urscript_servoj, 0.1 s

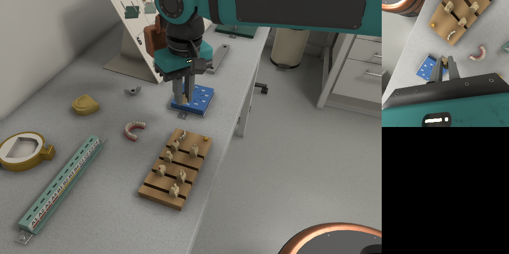R joints 10 -3 104 0 79 28, 617 -100 93, 0 1 -100, 63 78 1, 15. Camera 430 401 522, 23 -68 -70, -94 -34 3
servoj([0.1811, -0.0490, 1.8073, 0.0087, 1.3840, 0.4939])
rq_move(221)

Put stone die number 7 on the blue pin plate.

servoj([0.3008, -0.0126, 1.7729, 0.0047, 1.3778, 0.0433])
rq_move(234)
